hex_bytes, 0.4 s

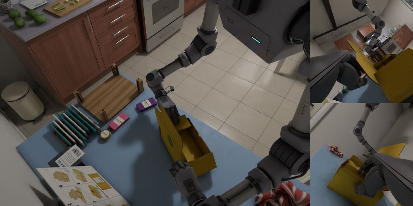R 49 887 598, 25 74 -62, 28 -67 -69, 34, tips 15 23 124, 23 72 125, 5 72 125, -13 69 122, -33 70 109. L 57 818 317, -28 74 61, 25 67 -70, 13, tips 15 -33 125, 22 -61 125, 5 -61 125, -12 -61 121, -31 -62 109. Base. Camera 963, -5 78 63, 100 6 0

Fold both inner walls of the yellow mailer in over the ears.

8058408788598257CCB9F8008008007FF7F28078007EE7FD8057F37FA80080080087784D7B27FA7B37A9DE9800800800800800800800800800800800800800800800800800800
